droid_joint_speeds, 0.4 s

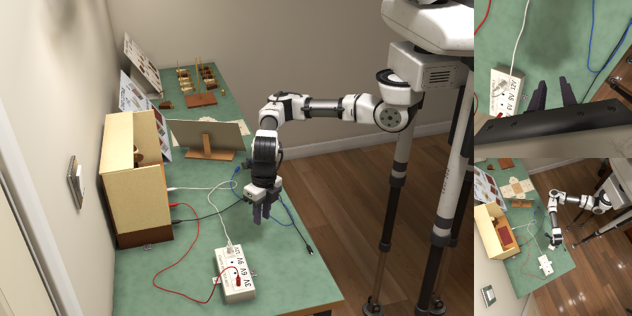R joints 38 82 -85 117 -99 97 127, 666 154 904, 8 0 -100, -75 -65 -6, 27. Torso joints 643. Base. Camera 767 1101 1680, -4 -86 -52, -99 9 -7

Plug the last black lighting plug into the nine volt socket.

[0.14, -0.42, -0.01, 0.41, 0.02, -0.17, 1.10, 0.76, 0.008, 0.000, 0.000, 0.000]
